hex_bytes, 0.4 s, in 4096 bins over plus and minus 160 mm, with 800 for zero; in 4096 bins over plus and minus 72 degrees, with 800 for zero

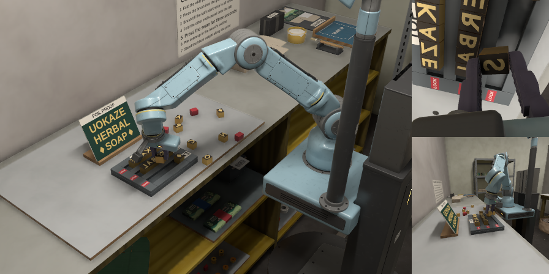R -156 971 1296, 1 97 26, 96 6 -27, 28. Camera 1064, 0 57 82, 100 0 0

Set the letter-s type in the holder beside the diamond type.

9AD9458AE7C78B0A21FFF
